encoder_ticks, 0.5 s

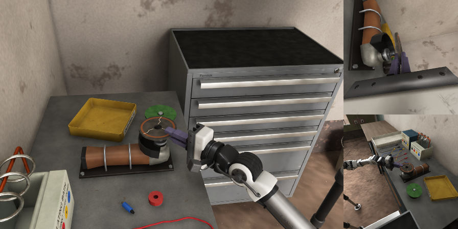R joints -70 49 86 127 132 28 -98, 774 -137 125, 72 -69 -3, 3 -2 100, 5. Torso joints 506. Base. Camera 862 466 625, -12 -80 -58, -99 12 4
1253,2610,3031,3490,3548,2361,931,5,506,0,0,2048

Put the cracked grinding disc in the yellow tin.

1619,2642,2802,3384,3812,2693,668,0,505,0,0,2048
